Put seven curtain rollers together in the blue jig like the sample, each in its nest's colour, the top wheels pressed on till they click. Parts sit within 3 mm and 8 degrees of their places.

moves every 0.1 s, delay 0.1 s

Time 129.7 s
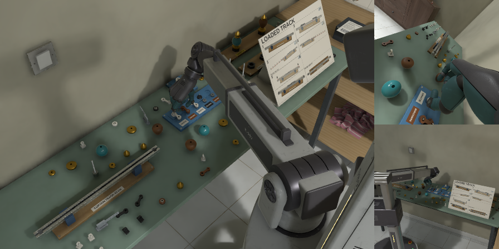C548 R494773518499600501428500431010t518527604i518568605m506537587r491531579l482532570e520719516

R485500448499483500500t499498500i499501500
R486500448499484500500
R486500447499484500500t500498500i500502500
R486501448499484500500t500499500
R486501448499484500500t500499500i500502500
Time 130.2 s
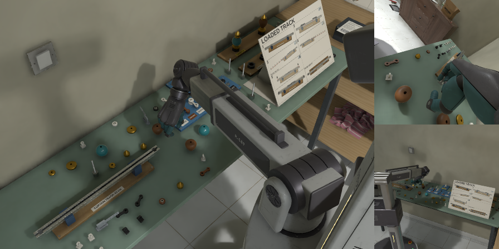C548 R487773489500600501453501412013t517525604i517570605m506537587r491531579l482532570e508718493

R486502448499484500500
R485503449499484500500
R485505449499484500500
R486508450499484500500
R487514452499485500500
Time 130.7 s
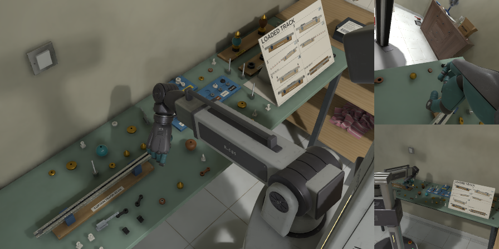C548 R479774460500600501482501402015t517524604i517571605m506537587r491531579l482532570e496719469

R487520454499486500500
R489525464499489500500
R493528477499493500500
R496525488499496501500
R498519496
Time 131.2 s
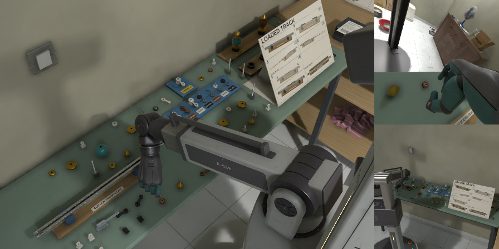C548 R473785438500600501505501400015t517524604i517571605m506537587r491531579l482532570e486728450

R499510500
R499503501500500500500
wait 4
R500500501
hold
hold
hold
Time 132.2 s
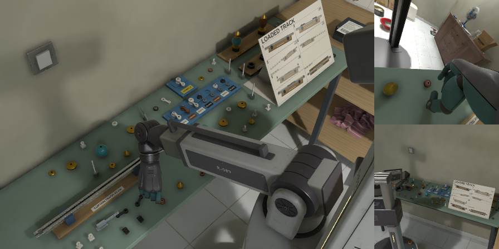C548 R473790437500600500506500400015t517524604i517571605m506537587r491531579l482532570e486732450

R504504498
R507508496
R507513496499500499500
R506517497
R503517498
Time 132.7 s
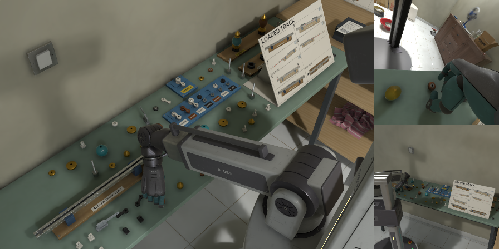C548 R476794436500600500506500400015t517524604i517571605m506537587r491531579l482532570e488735449

R500513500
R499508501
R500503501
Rt501503500i500497501
Rt501505500
Ri500497501
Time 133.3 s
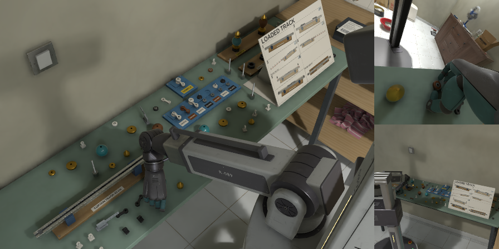C548 R476799435501600499506499400014t517525604i517571604m506537587r491531579l482532570e488740448

Ri500496501
hold
Rt500501500
Rt500502500i501496500
hold
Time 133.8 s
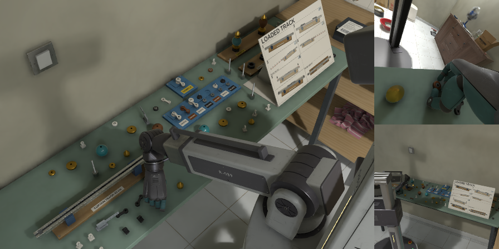C548 R477799435501600499506499400008t518530604i518568604m506537587r491531579l482532570e488740448

Rt500502500i501496500
Rt500502500i500496500
Rt500499500i500500501r500500499
Rt500500499i500499500m500499497r500499496l501499498
Rt500501499i500498500m500498496l501499496
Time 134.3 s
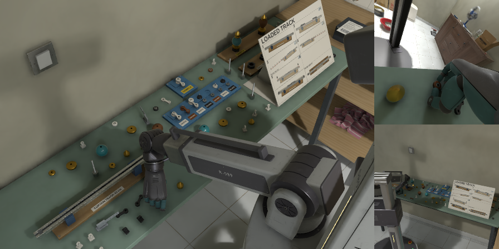C548 R477799435501600499506499400005t518531604i518565604m506537587r491531578l482532570e488740448

Rm500498496r500499496
Rm500498496r500499496l501500497
Rm500499496r500499496l501500497
Rr500499496
R499500501t500501500r500500497
R499497501
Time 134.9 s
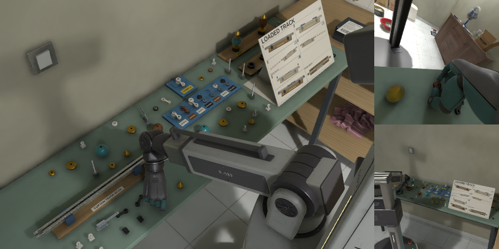C548 R477799435501600499506499400003t518531603i518565604m506534580r492529572l483531564e488740448

R499494501i500499500r500500499l501500501
R499492501
R499492501m500500501r499500500
R499492501i500498500l500500502
R500489503500501500500
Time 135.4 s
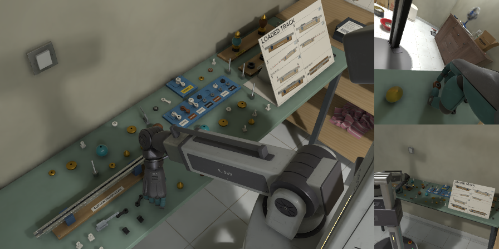C548 R476796435500600499506499400003t518531604i518565605m506534580r492530572l483531564e488737448

R501484507500503500500
R502482514500508500500i500498499r500501500
R503482524500513500500m500500501
R504484531500517500500
R505489535500519500500
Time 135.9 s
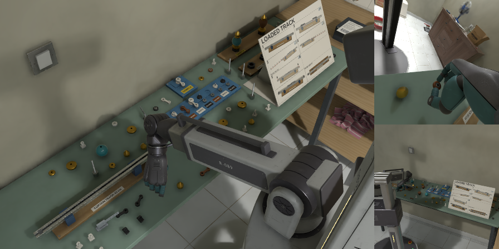C548 R478786443500600499491499400003t518531604i518565605m506534580r491530573l482531565e492730454

R506492536500521500500
R506495537501521499500
R505496536501520499500
R505498536501520500500
R505499537501521500500
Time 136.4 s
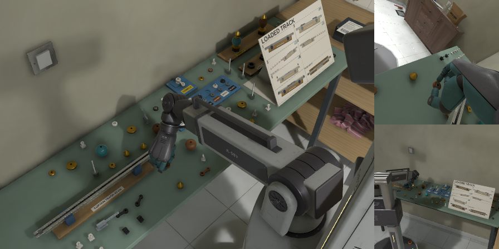C548 R481782463500600499454499411003t518531604i518565605m506534581r491531573l482531565e503726469

R506499537501521500500
R505500536500521500500
R505501536500521499500
R505501537501520499500
R505500536501520500500
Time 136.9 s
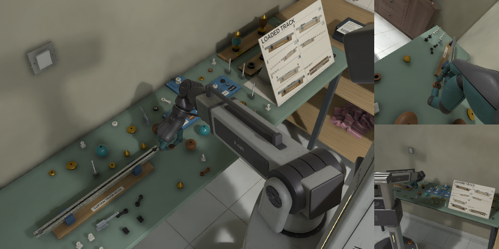C548 R485782484500600499422500437003t518531604i518565605m506534581r491531573l482531565e514726482

R505500536501521500500
R506501537501521500500
R505501536501520499500
R505500536501521499500
R505500536501521500500
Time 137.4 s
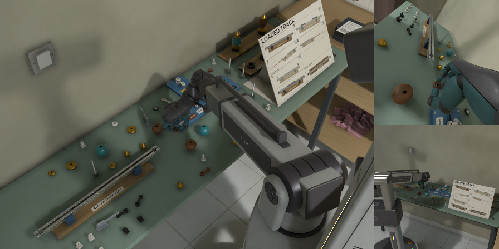C548 R488782504500600499404500472003t518531604i518565605m506534581r491531573l482531565e522726492

R505501537501521500500
R505501536501521499500
R505501537501521499500
R504502536501521500500
R505503536501521500500
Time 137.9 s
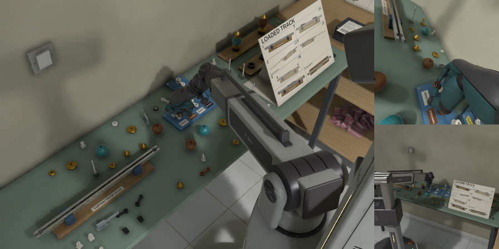C548 R492782524500600499401500513003t518531604i518565605m506534581r491531573l482531565e527727501

R505505535501520499500
R504508534501519499500
R503511527501515499500
R501512517501510499500
R500510508501505499500
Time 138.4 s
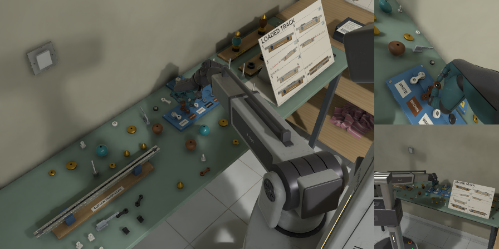C548 R495786542500600499411501545003t518531604i518565605m506534581r491531573l482531565e528730510

R499505502
R499502500501500500500
R499500499
hold
hold
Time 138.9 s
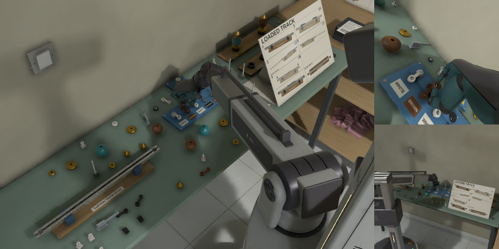C548 R495788543500600500412500547003t518531604i518565605m506534581r491531573l482531565e528732510

hold
R498500499
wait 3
R499501499
R499502499
R499503499
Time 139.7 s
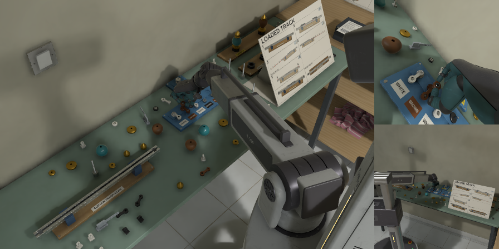C548 R495788542500600500412500547003t518531604i518565605m506534581r491531573l482531565e528732510

R499504499
R499504500
R499504500
R499505500
R499504500
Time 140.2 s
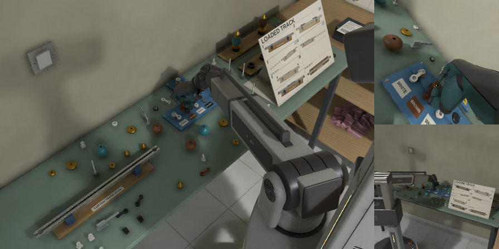C548 R495790542500600500412500547003t518531604i518565605m506534581r491531573l482531565e528734509

R499502500
R499501500
hold
hold
Ri500499500
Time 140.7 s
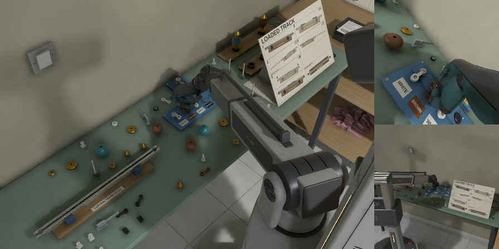C548 R495791542500600500412500547003t518531604i518565605m506534581r491531573l482531565e528735509

Rt500500501i500499500r500500501
Rt500499500i500501500r500500499
Rr500500499
Rt500498500i500502500r500500499
Rt500498500
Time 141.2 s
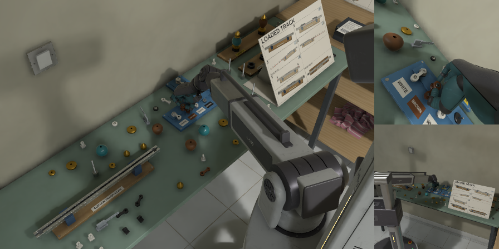C548 R495792542500600500412500547005t518530604i518566605m506534581r492531573l482531565e528735509

Rt500496500i499504500
Rm500501502r500500502l500501502
Rm500501503
Rm500501503r500501503l500501502
R499497500m500501503r500501503l500501502
R499493500m500501503l500501502
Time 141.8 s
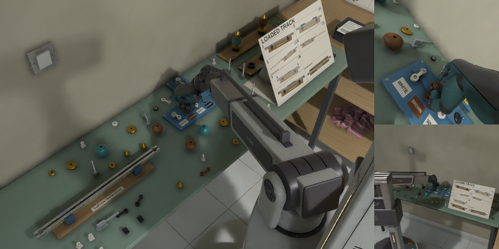C548 R495792542500600500412500547011t518526604i517570605m507535583r492531575l482532567e528735509

R500492501l500500503
R501495502
Rm500501501
hold
R499500500t500502500i500499500
